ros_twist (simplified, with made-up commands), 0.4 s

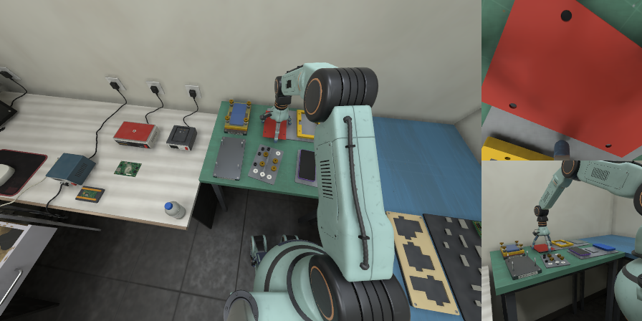R 602 19 844, 0 -4 -100, 99 -14 0, 142, tips 0 -83 146, 72 41 146, -72 42 146. Base. Camera 39 210 1503, 49 0 -87, -1 -100 0

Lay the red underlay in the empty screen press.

twist: {linear: {x: 0.007, y: -0.013, z: -0.007}, angular: {x: 0.10, y: -0.02, z: 0.00}}
gripper: {position: 0.142}
thumb: {thumb_x: 0.000, thumb_y: 0.000, thumb_z: 0.000}
index: {index_x: 0.000, index_y: 0.000, index_z: 0.000}
middle: {middle_x: 0.000, middle_y: 0.000, middle_z: 0.000}
cmd_vel: {linear: {x: 0.000, y: 0.000}, angular: {z: 0.000}}
